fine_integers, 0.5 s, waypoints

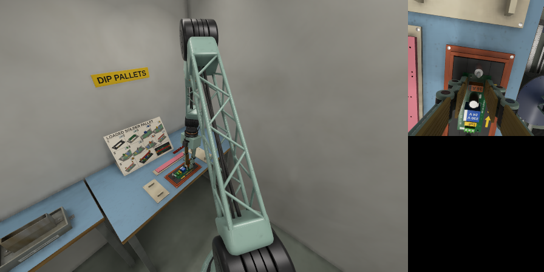R 622 -352 43, -1 17 -99, -100 -1 1, 36. Base. Camera 39 144 803, 55 -62 -56, -75 -66 0
62209,-35248,4250,-21458,21238,1892,3621,0,0,0

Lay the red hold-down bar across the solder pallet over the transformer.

62424,-35331,7678,-21342,21295,1820,3625,7,5,0
